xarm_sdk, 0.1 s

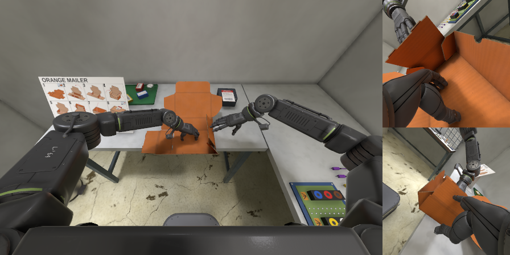R 488 -185 955, 0 0 -100, 8 100 0, 81, tips 20 23 103, 22 119 84, 1 131 82, -15 122 81, -32 103 72. L 509 11 865, 1 -1 -100, -9 100 -1, 60, tips 13 -4 105, 18 -76 105, 3 -76 105, -11 -76 102, -23 -77 91. Base. Head 0 52. Camera 124 0 1450, 62 0 -78, 0 -100 0
right.set_servo_cartesian([488.2, -185.0, 955.0, 180.0, 0.2, 175.2])
right.set_gripper_position(850)
right.move_thumb(19.6, 23.0, 103.2)
right.move_index(22.0, 118.9, 83.6)
right.move_middle(1.2, 130.6, 82.4)
right.move_ring(-15.0, 122.2, 81.5)
right.move_little(-32.4, 103.5, 71.7)
left.set_servo_cartesian([509.1, 11.0, 864.9, -179.6, 0.5, -174.8])
left.set_gripper_position(630)
left.move_thumb(12.7, -3.7, 105.0)
left.move_index(17.9, -76.1, 104.9)
left.move_middle(3.4, -75.9, 105.5)
left.move_ring(-10.6, -76.1, 102.2)
left.move_little(-23.1, -77.5, 90.8)
base.move(0.0, 0.0, 0.0)
head.move(0.0, 51.6)

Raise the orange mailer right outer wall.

right.set_servo_cartesian([491.1, -246.5, 955.6, 180.1, 0.0, 175.1])
right.move_thumb(19.7, 23.2, 103.2)
right.move_index(22.3, 122.4, 80.0)
right.move_middle(4.8, 125.1, 89.8)
right.move_ring(-14.9, 122.8, 80.9)
right.move_little(-32.4, 103.2, 71.8)
left.set_servo_cartesian([510.9, 15.3, 880.0, -180.1, 0.1, -174.6])
left.set_gripper_position(667)
left.move_thumb(10.9, -5.1, 105.3)
left.move_index(18.1, -75.4, 104.7)
left.move_middle(2.6, -85.3, 107.0)
left.move_ring(-10.6, -75.6, 102.2)
left.move_little(-23.0, -77.7, 91.2)
base.move(0.0, -0.1, 0.0)
